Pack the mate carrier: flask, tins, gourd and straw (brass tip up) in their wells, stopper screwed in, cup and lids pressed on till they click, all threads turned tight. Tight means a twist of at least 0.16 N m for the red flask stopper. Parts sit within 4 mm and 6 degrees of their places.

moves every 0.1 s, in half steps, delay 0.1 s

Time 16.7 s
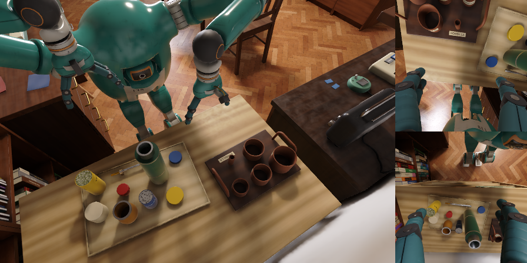C557 R422608354500600500584500554126t500425646i512574647m488574647e348558352 L504633356500600499417499445126t500575645i512426647m488426647e541575422

hold
R500494500e497484514 L500492500e504506498
R500478502498500500500e495452540 L500474500498500500500e506508496
R500458504e495424562 L498456502e504498496
R500446506498500498500e496412572 L498444502498500498500e498490498
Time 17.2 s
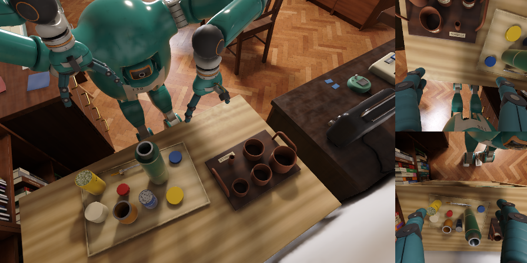C557 R422602355500600499584501554126t500425646i512574647m488574647e347548360 L504627357500600498417499445126t500575645i512426647m488426647e541575422

R498446504e501414568 L498444502e494482498
R498454500e504426548 L500452500e492476503
R500458498e504442524 L500460498e488474505
R502464498e504454506 L500468498e488478505
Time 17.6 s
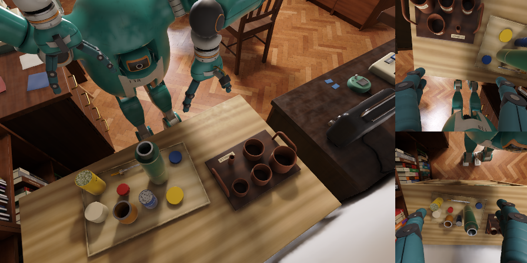C557 R421591355501600499584500554126t500425646i512574647m488574647e347532371 L504615357501600498417499444126t500575645i512426647m488426647e539570422

R502478496e506458498 L500482498502500502500e486486505
R502498494502500502500e508472495 L502502498e490502501
L500512498502500502500e496510498
R502506498502500500500 Le502514496
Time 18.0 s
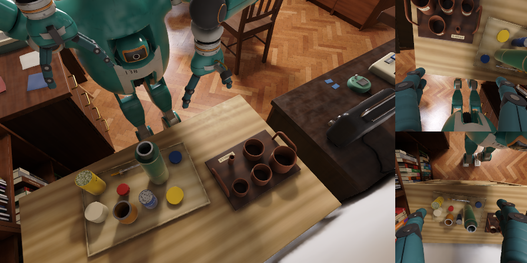C557 R422589354499600500584501554126t500425646i512574647m488574647e349526370 L504615357499600499417499444126t500575645i512426647m488426647e537570422

hold
hold
hold
B501502501
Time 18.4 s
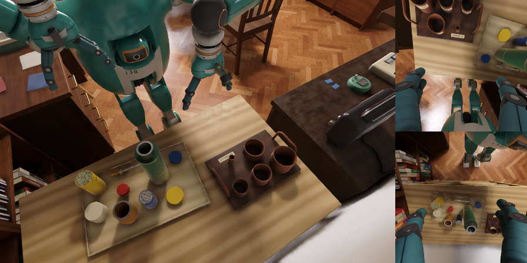C557 R422589354500600500584500555126t500425646i512574647m488574647e349526370 L504615357499600499417499444126t500575645i512426647m488426647e537570422

B502506504
B504511508
B506515511
B507519514
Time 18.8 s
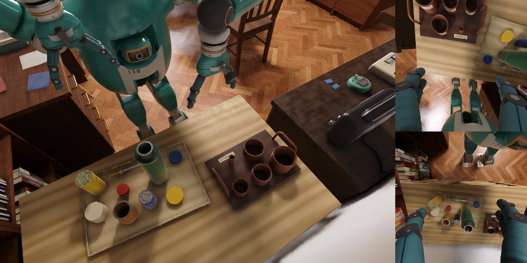C557 R428589355500600500583500556126t500425646i512574647m488574647e355526370 L511614359499600499418499442126t500575645i512426647m488426647e542570425

B509523516
B510527519
B511530521
B512532523
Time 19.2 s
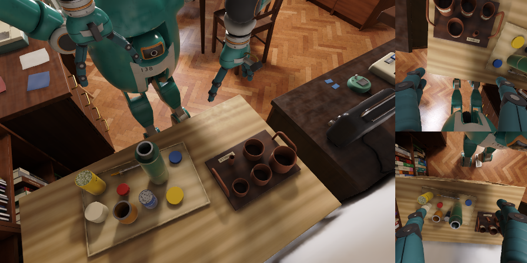C557 R445589359500600500579500561126t500425646i512574647m488574647e371526369 L528614368499600499422499438126t500575645i512426647m488426647e555570436

B513534524
B513536525
B513537526
B513537527
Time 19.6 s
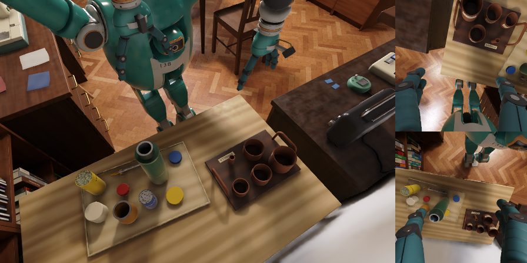C557 R466589364500600500575500566126t500425646i512574647m488574647e388526369 L547614378499600499426499433126t500575645i512426647m488426647e568570446

B514537527
B514536526
B513535525
B512533523
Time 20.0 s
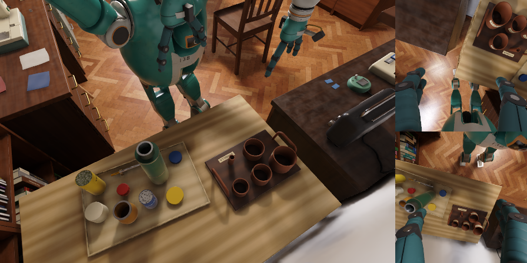C557 R492589374500600500569500573126t500425646i512574647m488574647e417526372 L572615395499600499432499426126t500575645i512426647m488426647e588570467

B511531522
R498500500 B510528520
B509525518
B508520515
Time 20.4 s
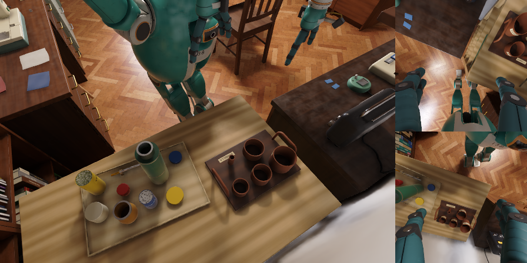C557 R510589382500600500564500577126t500425646i512574647m488574647e435526376 L588614409499600499437499422126t500575645i512426647m488426647e600570481

B507516512
B505512509
B503508505
B501504502
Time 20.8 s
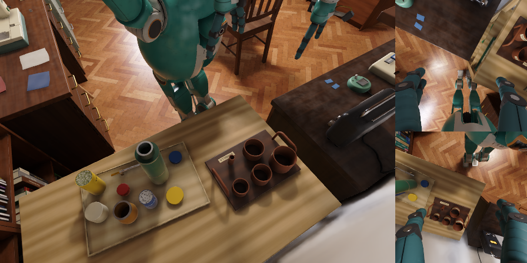C557 R518589386500600500562500579126t500425646i512574647m488574647e443526377 L595614415499600499439499420126t500575645i512426647m488426647e605570487

hold
hold
hold
hold
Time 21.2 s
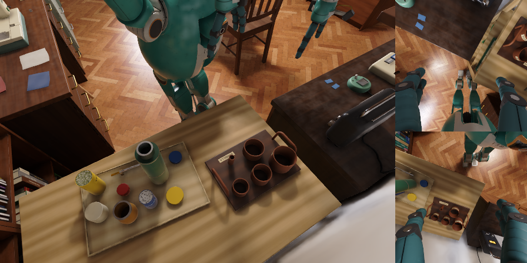C557 R517589386500600500562500579126t500425646i512574647m488574647e443526377 L595614415500600499439499420126t500575645i512426647m488426647e605570487

hold
Rt500506500i500494500m500494500
Rt500512500i500488500m500488500
Rt500511500i500489500m500489500
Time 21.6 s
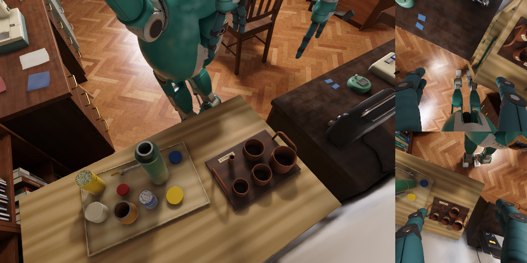C557 R517589386500600500562500579119t500431646i512567647m488567647e443526377 L595614415500600499439499420126t500575645i512426647m488426647e605570487

Rt500509499i500490499m500490499
Rt500507500i500489500m500489500
Rt500506500i500490500m500490500
Rt500506500i500495500m500495500
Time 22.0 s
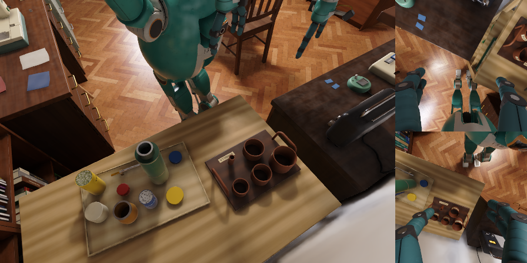C557 R517589386500600500562500579097t500441646i512555647m488555647e443526377 L595614415500600499439499420126t500575645i512426647m488426647e605570487

Rt500506500i500497500m500497500
Rt500505501i500492500m500492500
Rt500498500i500499500m500499500
Rt500503500i500496500m500496500
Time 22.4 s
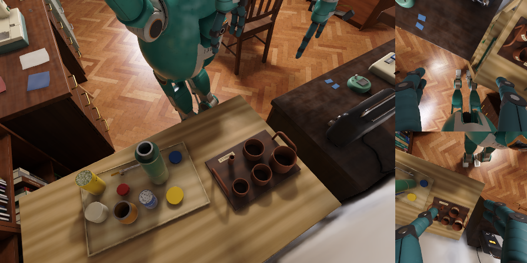C557 R517589386500600500562500579084t500447646i512548647m488548647e443526377 L595614415500600499439499420126t500575645i512426647m488426647e605570487

Rt500501499i500503500m500503500
hold
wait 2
R500502500502500500500
R502508500506498498500e496502498
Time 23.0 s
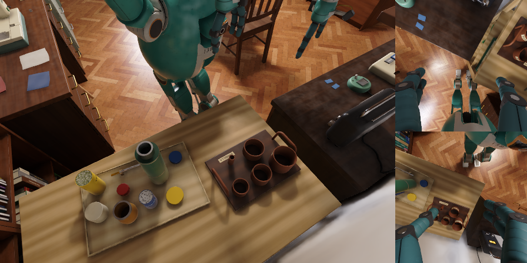C557 R517589386500600500562500579085t500448645i512550647m488550647e443526377 L595614415500600499439499420126t500575645i512426647m488426647e605570487

R504514500510498495500e494502500
R504518500515496493500e490502497
R506522498519496491500e490504495
R508526497521496488500e488506495
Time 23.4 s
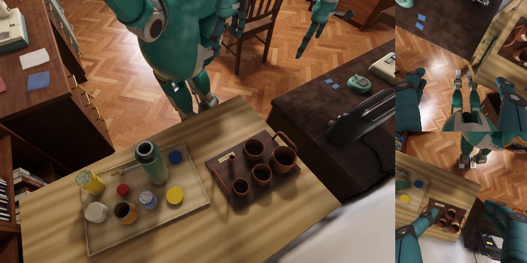C557 R518592386503600507560492580085t500448645i512550647m488550647e442527377 L595614415500600499439499420126t500575645i512426647m488426647e605570488

R511530493523498484500e485508493
R513530491526500480500e483508493
R515530485524502476500e480508494
R518532477522506472500e479510492
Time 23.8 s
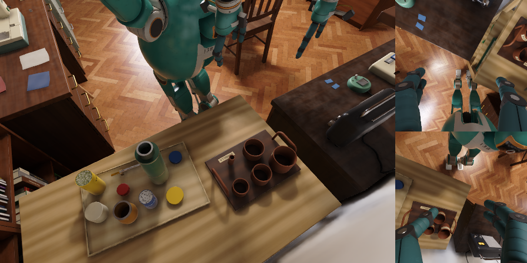C557 R521598385514596525557471577085t500448645i512550647m488550647e439528376 L595614415500600499439499420126t500575645i512426647m488426647e605570488

R518530469520510470500e477512490
R517530459517516467500e477512492
R514532447511520467500e477514492
R509536439506524468500e475514492
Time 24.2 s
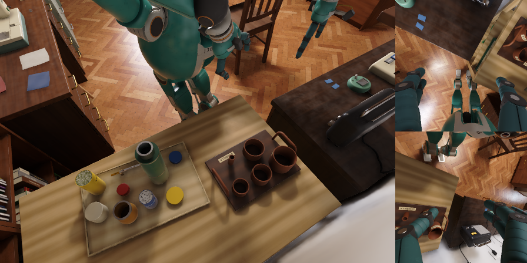C557 R526606377541583537552445565085t500448645i512550647m488550647e433531373 L595614415500600499439499420126t500575645i512426647m488426647e605570487

R501538430502528472500e477514492
R492544421496532476500e476514494
R480550416491534481500e476514494
R468554417489534487500e476514494
